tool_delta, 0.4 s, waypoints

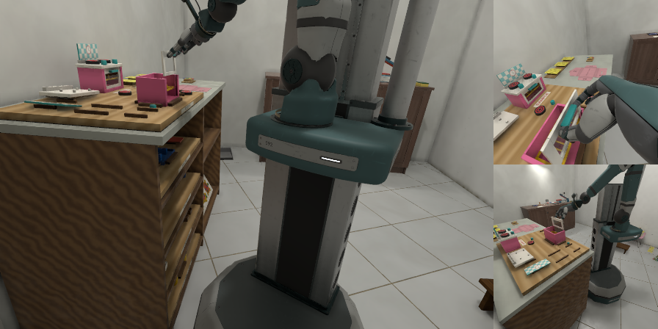R -230 36 954, -75 66 1, 4 2 100, 29, tips 15 16 124, 15 75 125, 6 45 63. Base. Camera 1012, 2 39 92, 100 -6 0

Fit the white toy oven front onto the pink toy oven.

R499501502500500500485t501516497i502484497m500500500 B500500500
